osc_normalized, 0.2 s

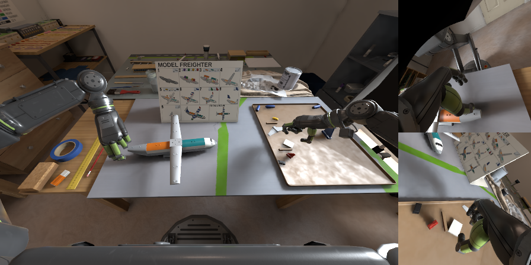R 470 -424 66, -1 0 -100, 65 76 -1, 32, tips 16 15 108, 16 79 109, 6 43 74, -10 40 66, -22 39 59. L 364 285 135, -1 1 -100, 90 43 0, 55, tips 15 -11 124, 23 -82 125, 6 -82 125, -10 -41 66, -22 -39 60. Base. Head 0 49. Camera 99 -1 534, 65 0 -76, 0 -100 0

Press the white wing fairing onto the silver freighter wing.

[-0.001, -0.001, -0.019, 0.001, 0.002, -0.006, 0.35, 0.000, 0.000, 0.000, 0.000, 0.000, 0.000, 0.000, 0.000, 0.000, 0.000, 0.000, 0.000, 0.000, 0.000, 0.000, 0.000, 0.000, 0.000, 0.000, 0.000, 0.000, -0.16, 0.000, 0.000, 0.000, 0.000, 0.000, 0.000, 0.000, 0.000, 0.000, 0.000, 0.000, 0.000, 0.000, 0.000, 0.000, 0.000, 0.000, 0.000, 0.000, 0.000]
